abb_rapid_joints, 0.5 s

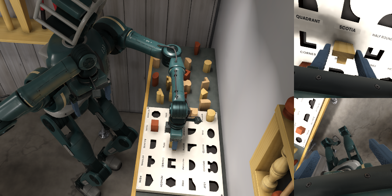R joints 149 53 -102 114 -43 108 -95, 291 -218 367, 0 0 -100, -35 -94 0, 110. L joints 88 5 -92 66 89 -88 86, 524 -15 65, 0 0 -100, 43 -90 0, 54. Torso joints 343. Base. Camera 783 -690 1124, -34 58 -74, 86 51 1
T_ROB_R: MoveAbsJ [148.8,53.3,-101.8,113.8,-43.0,108.2,-95.2], vmax, fine, tool0;
T_ROB_R: g_MoveTo 110.0;
T_ROB_L: MoveAbsJ [88.0,5.1,-91.6,65.8,88.9,-87.7,86.0], vmax, fine, tool0;
T_ROB_L: g_MoveTo 54.1;
Set_torso [343.5];
Set_base [0.0,0.0,0.0];

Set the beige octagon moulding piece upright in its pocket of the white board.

T_ROB_R: MoveAbsJ [149.1,52.8,-101.6,112.8,-42.6,108.9,-95.3], vmax, fine, tool0;
T_ROB_L: MoveAbsJ [94.6,16.7,-89.6,77.4,93.8,-93.0,84.8], vmax, fine, tool0;
Set_torso [337.9];
